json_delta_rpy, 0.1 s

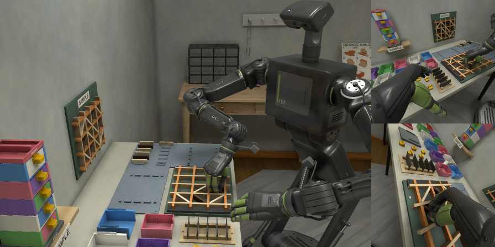R 439 -15 27, 2 -1 -100, 99 14 2, 3, tips 15 38 124, 23 56 125, 6 56 125, -10 35 62, -21 40 53. L 533 272 146, -26 -46 -85, -70 70 -16, 96, tips 15 12 123, 21 -106 124, 4 -106 125, -13 -107 122, -28 -104 102. Base. Camera 1103 815 731, -50 -78 -38, -84 54 -2

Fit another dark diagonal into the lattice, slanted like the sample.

{"right": {"position": {"x": 0.2, "y": 0.1, "z": 0.6}, "grip": 0.02, "thumb": {"thumb_x": -0.5, "thumb_y": -5.6, "thumb_z": 1.5}, "index": {"index_x": 0.5, "index_y": 3.1, "index_z": 1.0}, "middle": {"middle_x": 0.0, "middle_y": 3.0, "middle_z": 1.0}, "ring": {"ring_x": 0.0, "ring_y": 0.0, "ring_z": -0.9}}}
